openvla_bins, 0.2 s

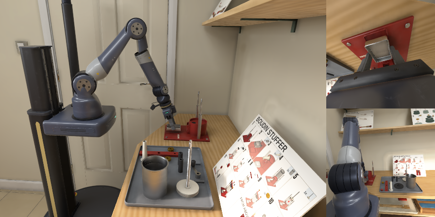R 60 99 1220, 34 90 29, 7 -33 94, 55. Base. Camera 546, 2 -94 -33

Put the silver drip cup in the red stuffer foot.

126 132 129 120 127 124 104 128 128 128
